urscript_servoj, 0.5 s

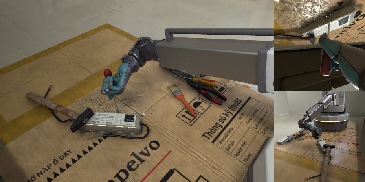R joints 6 69 293 -109 89 -70, 800 147 174, 40 90 18, -53 38 -76, 0, tips 40 91 56, 19 31 73, 5 29 74, -8 26 68, -21 28 64. Torso joints 10. Camera 325 434 655, 51 -53 -68, -72 -69 0
servoj([0.1017, 1.2036, 0.293, -1.9052, 1.5458, -1.2280])
rq_move(255)
set_thumb([0.040, 0.091, 0.056])
set_index([0.019, 0.031, 0.073])
set_middle([0.005, 0.029, 0.074])
set_ring([-0.008, 0.026, 0.068])
set_little([-0.021, 0.028, 0.064])
set_torso([0.010])

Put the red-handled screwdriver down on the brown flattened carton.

servoj([0.1065, 1.2007, 0.295, -1.8972, 1.5811, -1.2957])
set_thumb([0.036, 0.091, 0.057])
